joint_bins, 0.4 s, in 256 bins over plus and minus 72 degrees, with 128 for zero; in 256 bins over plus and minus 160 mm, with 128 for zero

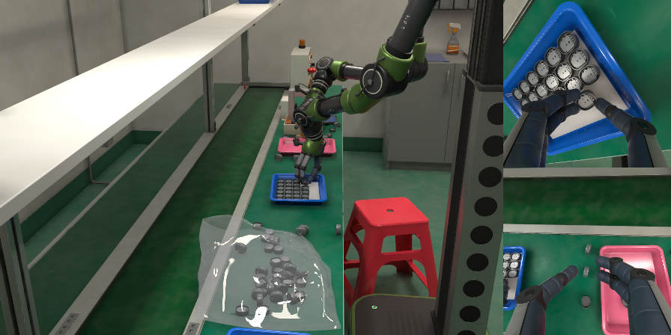R joints 38 -4 92 48 -99 36, 468 -353 152, 52 7 -85, 14 -99 0, 26, tips 0 -22 145, 12 21 147, -12 21 147. L joints -44 18 51 24 -68 87, 415 -96 30, 19 24 -95, -58 -76 -30, 21, tips 0 20 145, 12 -18 146, -12 -19 147. Torso joints 776. Base. Camera 305 1668 749, 16 -92 -36, -99 -16 -2

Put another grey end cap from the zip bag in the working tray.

128 128 128 128 128 128 54 128 128 128 128 128 128 128 128 128 128 128 128 128 128 128 55 128 134 129 128 124 128 128 121 129 128 128 128 128
